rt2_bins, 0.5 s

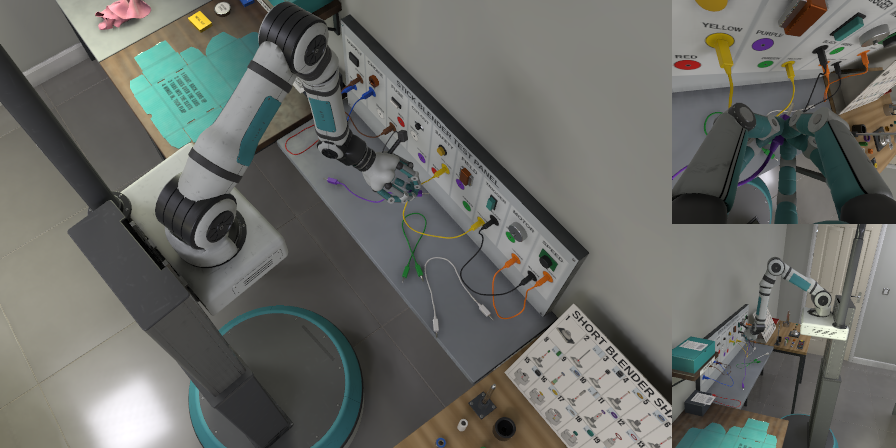R 542 -94 250, 42 -64 -64, -88 -45 -12, 6, tips 0 -10 141, 6 -2 139, 6 8 140, -4 13 143, -11 -9 143. Base. Camera -69 -649 1692, 25 38 -89, 75 -66 -7

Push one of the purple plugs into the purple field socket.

0 139 116 127 117 151 191 255 128 128 128 128 128 128 128 128 128 128 128 128 128 128 128 128 128 128
